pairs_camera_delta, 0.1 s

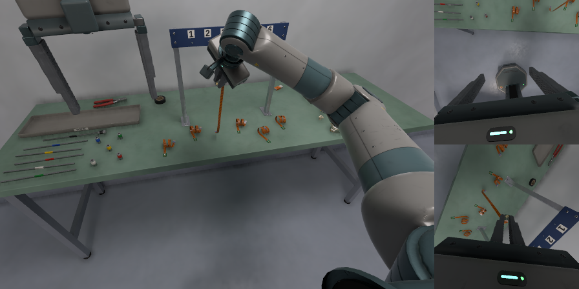R 8 -210 681, -15 7 99, -54 -84 -3, 13. L -193 -88 387, 0 73 68, 92 -26 28, 128. Camera 611, 0 -73 -69

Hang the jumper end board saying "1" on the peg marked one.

R: position x=-7 y=-25 z=-27 rotation rx=+4.4 ry=-0.9 rz=+17.7 grip=-13 | L: position x=+0 y=+0 z=+0 rotation rx=+0.1 ry=+0.0 rz=+0.0
